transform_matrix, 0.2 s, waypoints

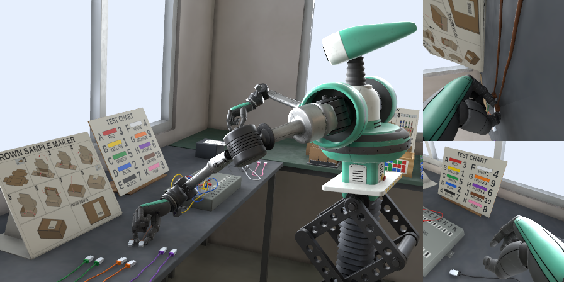R 630 -318 203, -17 47 -87, 93 36 2, 10, tips 15 29 124, 15 64 125, 6 44 74, -10 41 66, -22 39 60. L 460 545 10, -37 71 -60, -86 -51 -8, 0, tips 13 -37 123, 16 -60 125, 6 -44 69, -10 -40 61, -21 -40 56. Base. Camera -427 1720 635, 49 -85 -21, -86 -51 6
right matrix: -0.319 0.933 -0.169 0.630 0.804 0.361 0.472 -0.318 0.501 0.015 -0.865 0.203; gripper: 0.010; thumb: 0.015 0.029 0.124; index: 0.015 0.064 0.125; middle: 0.006 0.044 0.074; ring: -0.010 0.041 0.066; little: -0.022 0.039 0.060
left matrix: 0.358 -0.858 -0.367 0.460 -0.488 -0.507 0.710 0.545 -0.796 -0.076 -0.601 0.010; gripper: 0.000; thumb: 0.013 -0.037 0.123; index: 0.016 -0.060 0.125; middle: 0.006 -0.044 0.069; ring: -0.010 -0.040 0.061; little: -0.021 -0.040 0.056
base: 0.000 0.000 0.000

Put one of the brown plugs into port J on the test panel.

right matrix: -0.318 0.933 -0.169 0.631 0.807 0.360 0.469 -0.317 0.498 0.013 -0.867 0.203; little: -0.021 0.039 0.060
left matrix: 0.355 -0.856 -0.376 0.459 -0.489 -0.513 0.706 0.546 -0.797 -0.067 -0.601 0.017; thumb: 0.016 -0.048 0.120; index: 0.018 -0.047 0.120; middle: 0.006 -0.044 0.064; ring: -0.010 -0.041 0.058; little: -0.021 -0.041 0.053
base: 0.000 0.000 0.001
